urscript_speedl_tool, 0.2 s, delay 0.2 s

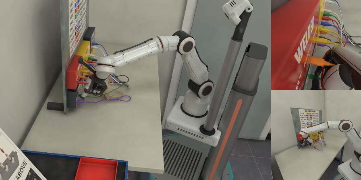R -184 871 1218, -46 87 -17, 15 27 95, 0, tips 24 52 153, 26 82 156, 9 62 96, -14 58 86, -31 57 78. Base. Camera 918, 6 55 84, 99 -11 0

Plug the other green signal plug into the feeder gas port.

speedl(in_tool([-0.041, 0.005, -0.074, 0.00, 0.00, 0.00]), a=5)
rq_move(233)
set_thumb([-0.002, -0.012, 0.001])
set_index([-0.002, 0.006, 0.006])
set_middle([-0.005, -0.003, 0.005])
set_ring([0.000, -0.002, 0.006])
set_little([0.001, -0.005, 0.019])
set_base([0.000, 0.000, 0.00])
